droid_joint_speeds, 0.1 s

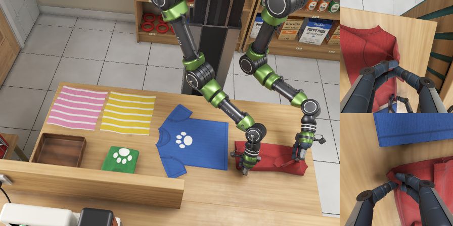R joints -49 27 54 -32 -62 -116, 488 181 15, -7 1 -100, -99 8 7, 0, tips 0 -4 140, 12 7 144, -12 8 144. L joints 41 -12 108 53 -58 118, 465 405 101, 40 -5 -91, 91 -11 40, 0, tips 0 2 140, 12 -5 144, -12 -6 144. Torso joints 688. Base. Camera 1111 -173 1356, -56 -1 -83, -7 100 4

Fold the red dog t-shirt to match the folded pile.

[-0.03, -0.03, 0.07, -0.06, -0.03, 0.02, 1.00, 0.000, 0.000, 0.000, 0.000, 0.000, 0.000, 0.000, 0.000, 0.000, 0.01, -0.01, 0.00, 0.01, 0.00, -0.02, 1.00, 0.000, 0.000, 0.000, 0.000, 0.000, 0.000, 0.000, 0.000, 0.000, 0.000, 0.000, 0.000, 0.00]
